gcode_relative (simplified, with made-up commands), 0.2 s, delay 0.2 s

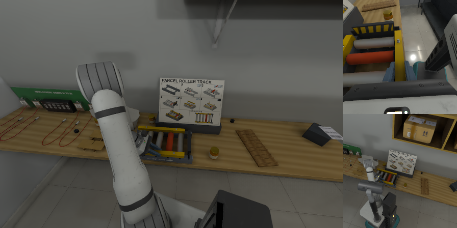R 167 -316 72, -76 -20 -62, -25 97 0, 24. Base. Head -70 39. Camera -47 69 698, 26 -73 -63, -94 -34 0

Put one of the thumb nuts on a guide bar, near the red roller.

G91 G1 X0.1 Y0.0 Z3.9 A0.0 B0.0 C0.0 S37.4
